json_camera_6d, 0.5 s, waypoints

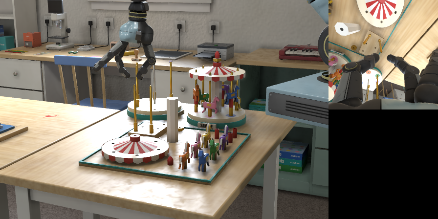R -104 -125 1776, -9 96 26, -99 -7 -9, 20, tips 0 -23 176, 30 125 157, 0 21 178, -30 123 158. Base. Camera 575, -1 -97 -26
{"arm": {"position": [-0.104, -0.125, 1.776], "rotation": [0.070, 0.262, -0.963, -0.994, -0.066, -0.090], "gripper": 0.020, "thumb": [0.000, -0.023, 0.176], "index": [0.030, 0.125, 0.157], "middle": [0.000, 0.021, 0.178], "ring": [-0.030, 0.123, 0.158]}, "base": [0.000, 0.000, 0.000]}

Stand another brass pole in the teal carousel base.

{"arm": {"position": [-0.102, -0.084, 1.784], "rotation": [0.068, 0.256, -0.964, -0.994, -0.063, -0.087], "gripper": 0.020, "thumb": [0.000, -0.021, 0.176], "index": [0.030, 0.125, 0.157], "middle": [0.000, 0.020, 0.178], "ring": [-0.030, 0.125, 0.156]}, "base": [0.000, 0.000, 0.000]}
